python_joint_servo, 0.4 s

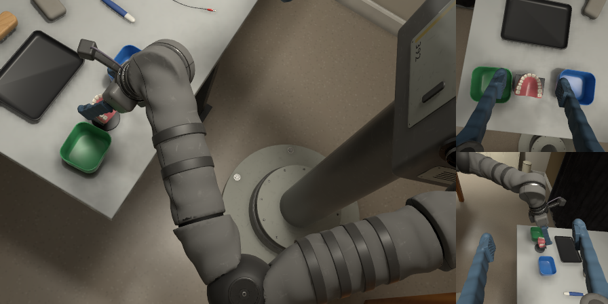R joints 44 43 -13 144 -127 88 -32, 422 -81 386, 48 80 -37, 87 -35 36, 124. L joints 76 31 -78 98 -148 90 19, 642 79 129, 44 -17 -88, -35 -94 0, 80. Camera 498 467 1023, -11 -34 -93, -97 -15 18
right.servo_j([0.773, 0.756, -0.230, 2.510, -2.213, 1.543, -0.558])
right.gripper.move(0.124)
left.servo_j([1.320, 0.550, -1.362, 1.705, -2.580, 1.566, 0.328])
left.gripper.move(0.080)

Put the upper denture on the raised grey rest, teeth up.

left.servo_j([1.399, 0.598, -1.347, 1.805, -2.540, 1.661, 0.326])
